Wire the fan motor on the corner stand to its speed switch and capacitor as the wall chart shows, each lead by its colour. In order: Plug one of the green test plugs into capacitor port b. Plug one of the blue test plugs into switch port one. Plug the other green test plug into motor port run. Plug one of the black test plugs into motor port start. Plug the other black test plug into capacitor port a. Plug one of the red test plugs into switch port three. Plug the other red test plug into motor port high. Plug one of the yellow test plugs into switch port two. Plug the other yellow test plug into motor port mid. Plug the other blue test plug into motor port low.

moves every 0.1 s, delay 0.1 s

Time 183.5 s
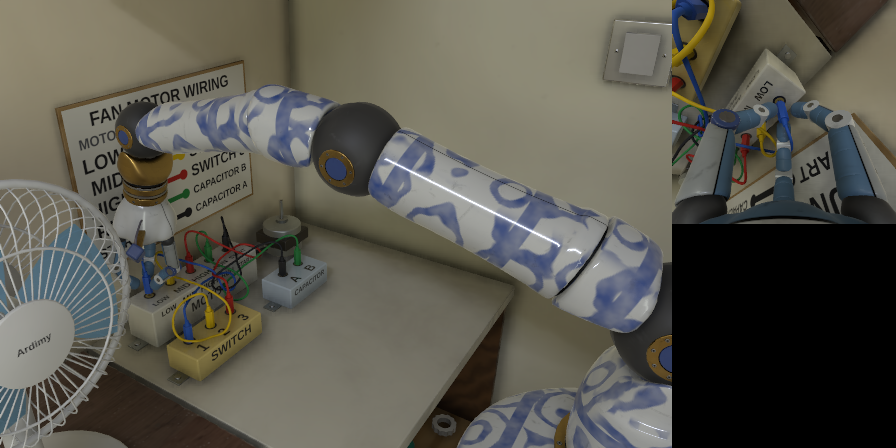C526 R424617450483598512409480537016t500483646i514509647m487507646e503547399

Rt500500501i495497499m500501500
Rt500501500i498499499m501500500
Rt500508496i490494494m510495495
Rt500513493i484491490m516491491
Rt500513493i484491490m516491490
Rm515491491
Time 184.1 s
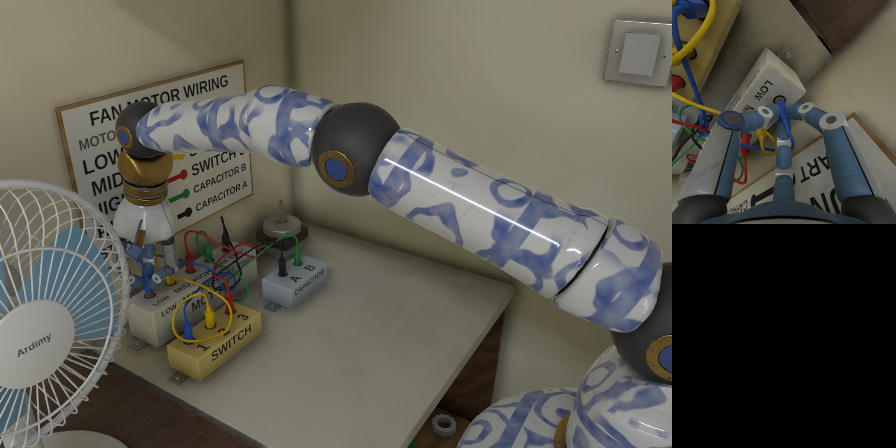C526 R424617450483598512409480537008t500487646i510506646m490506646e503547400

Rt500512494
hold
Ri484491490
hold
Rt500513493m516491490
Ri483490489
hold
Rt500514493m517490489
Rt500520488i474485480m525486481
Rt500525484i469482474m530483475
R500500501t500526483i469482473m531482474
R500502501i469482473
R500504500t500527483i467481471m532482472
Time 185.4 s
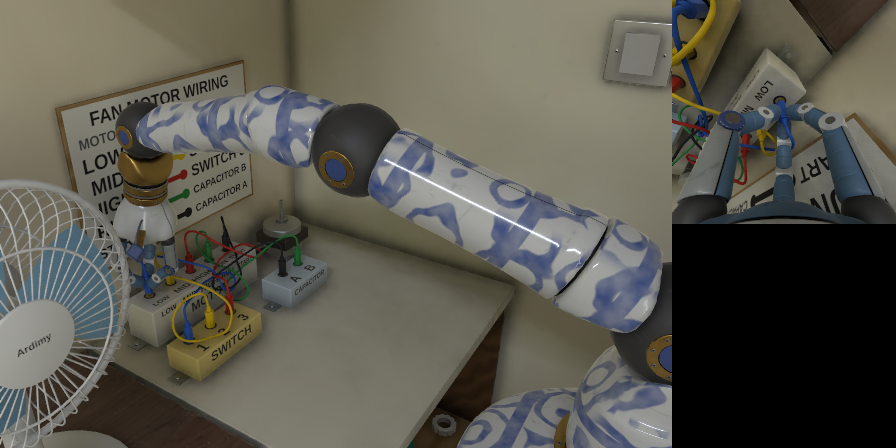C526 R424617450484598512409480537007t500488646i509505646m491505646e503547400

R500506500t500529479i465479466m534480467
R500508500t500530478i464479464m535479465
R500510500t500530479
R500511500i464478465m535479466
R500512500
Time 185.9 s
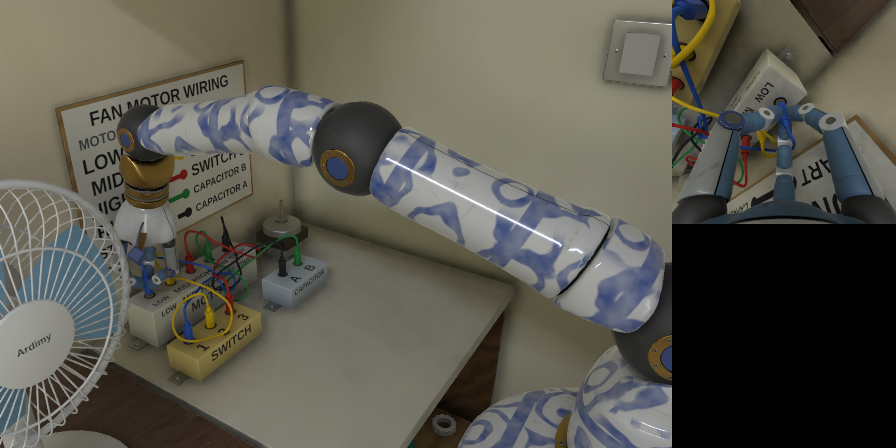C526 R424618450483598513410479537006t500489645i509507646m491506645e503547399

R500514500
R500515500
R500512501
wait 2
R500509501t500526483i467480470m532480471
R500505501t500513492i482488485m518488486
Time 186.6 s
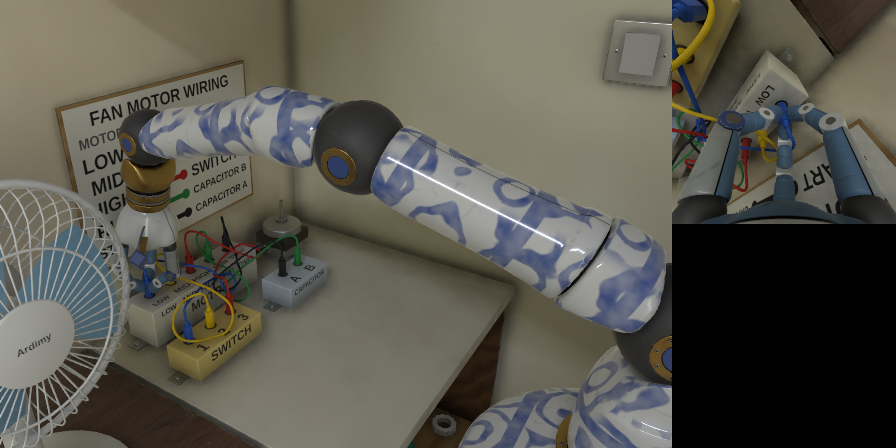C526 R424619450482598513410479537006t500489645i509507646m491506645e503546399

R500504501t500496500i502499498m498500498
R500502501t500490502i509504501m491504501
R500498500t500490502i510505502m490505502
R501493500t500492502i510505502m490505503
R503484499t500498501i504502501m491505503
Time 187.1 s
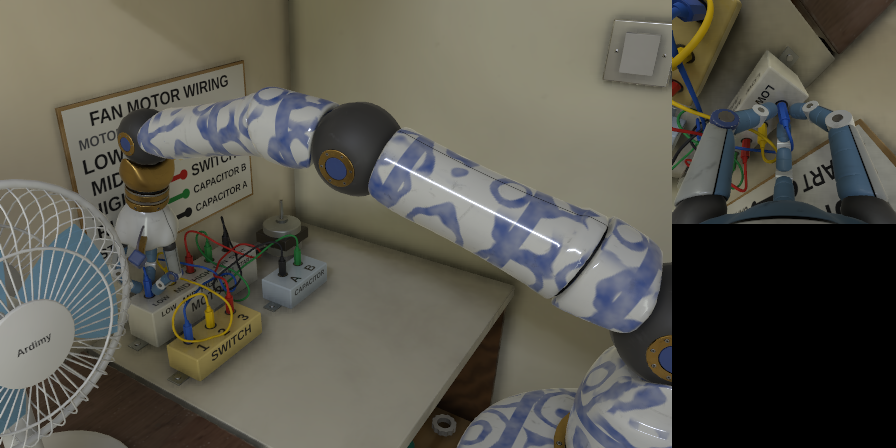C526 R424619450483598512409480537019t500481646i515509646m487507645e503547399

R504476499i500499500m491506502
R503467499t500501500i498499500
R502461500
R503462499
R506468498m503499500
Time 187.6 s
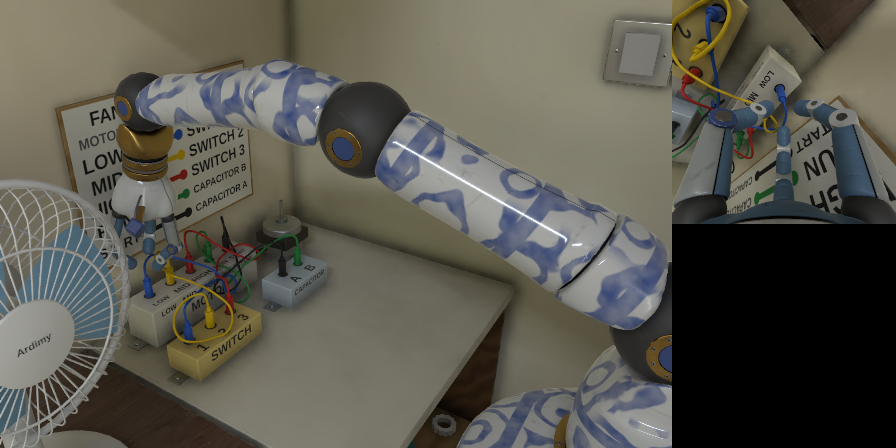C526 R425605450483598513410480537030t500479647i518511647m477513647e505541398

R516476493501500501500m505497500
R529484487502500503500
R543491481502500504500e537436470
R553497477502500504500
R559500475503500504500
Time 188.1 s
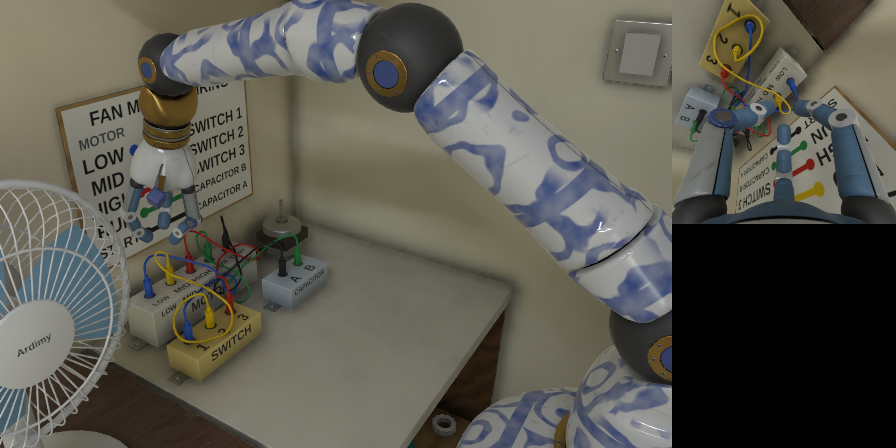C526 R437593445479597515411475537027t500479647i518511647m481511647e516519390

R562501474503499504500
R563501474503499504500
R561501474502500504500
R554501477502500503500
R545502482502500502500
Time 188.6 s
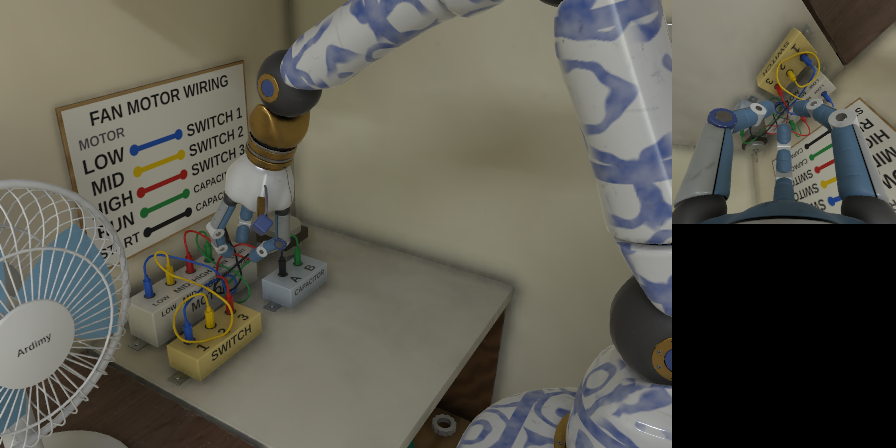C526 R469593432469593521414463535026t500479647i518511647m482510647e545496376

R530502488
R516501494500500500500
R506501498
hold
hold
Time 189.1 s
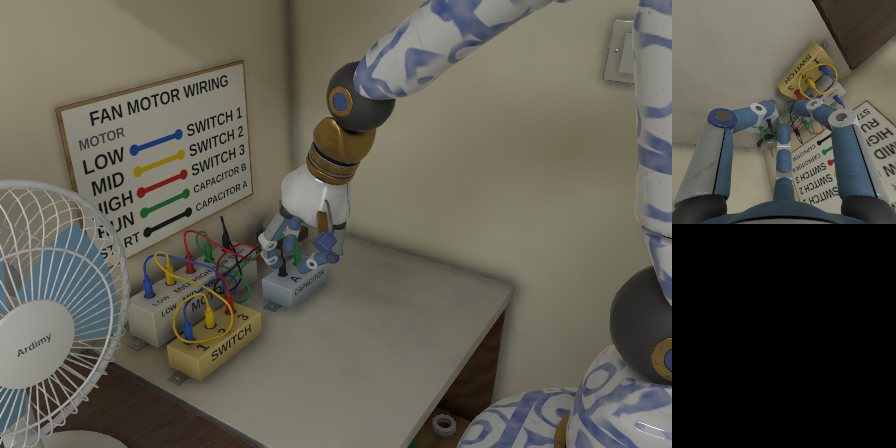C526 R483593426466591523415459534026t500479647i518511647m482510647e558492370

hold
hold
hold
hold
hold
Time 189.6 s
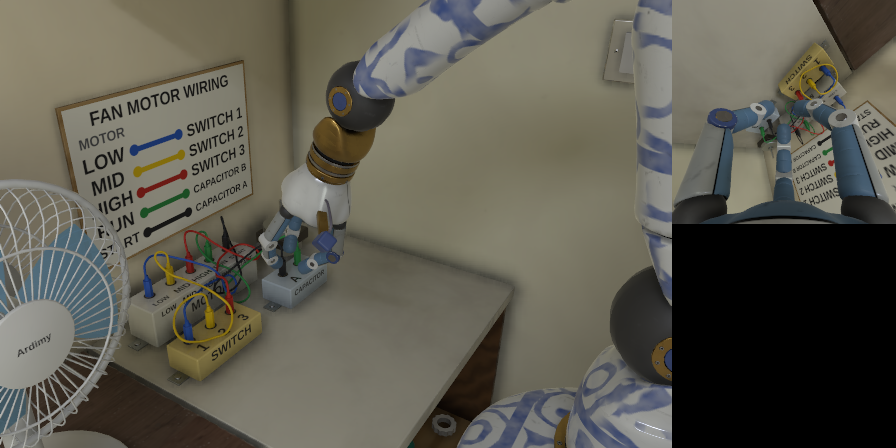C526 R483594426466591523415460534026t500479647i518511647m482510647e558492370

hold
hold
hold
hold
hold
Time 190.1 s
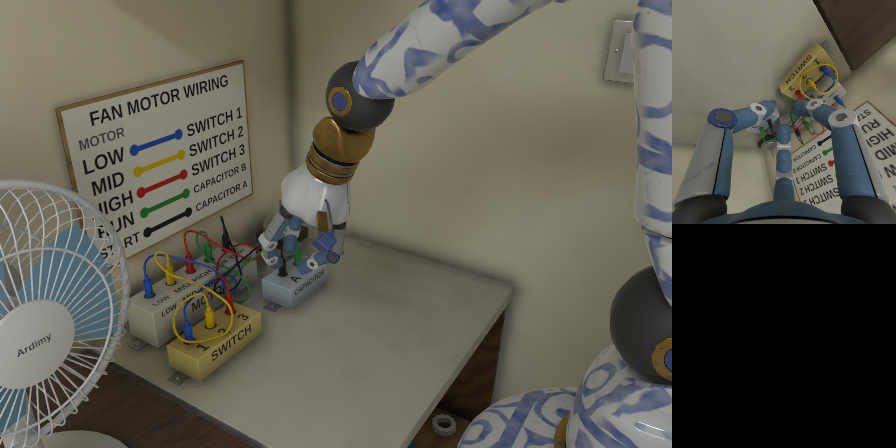C526 R483594426466591523415460534026t500479647i518511647m482510647e558492370

done
